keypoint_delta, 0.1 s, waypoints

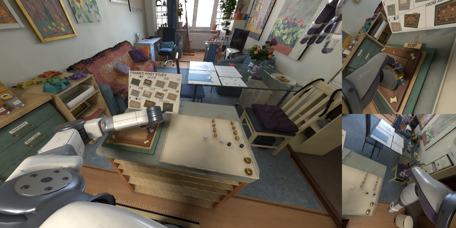R 373 56 339, 0 100 0, 42 0 91, 96, tips 15 -12 123, 21 106 124, 4 106 125, -13 107 122, -28 104 102. L -133 537 469, 0 100 0, 67 0 -74, 17, tips 15 -29 124, 24 -60 125, 6 -61 125, -10 -40 64, -21 -39 57. Base. Head 25 41. Camera 598, 0 66 75, 100 0 0

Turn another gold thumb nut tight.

R499500500 L499501500481501505521501494t501492498i499504499m500504499r500500497l501499497 B500500500 E499499
